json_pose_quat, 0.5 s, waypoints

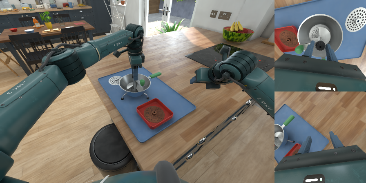R 579 -171 174, 67 7 -74, 10 -99 0, 61. L 626 134 135, 0 1 -100, 93 37 0, 39. Base. Head 11 41. Camera 112 17 486, 74 15 -66, 20 -98 0
{"right": {"position": [0.579, -0.171, 0.174], "rotation": [0.018, -0.931, -0.048, -0.360], "gripper": 0.061}, "left": {"position": [0.626, 0.134, 0.135], "rotation": [0.002, -0.561, -0.828, -0.002], "gripper": 0.039}, "base": [0.000, 0.000, 0.000], "head": [0.200, 0.720]}

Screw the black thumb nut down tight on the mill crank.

{"left": {"rotation": [0.003, -0.373, -0.928, 0.002], "gripper": 0.023}}
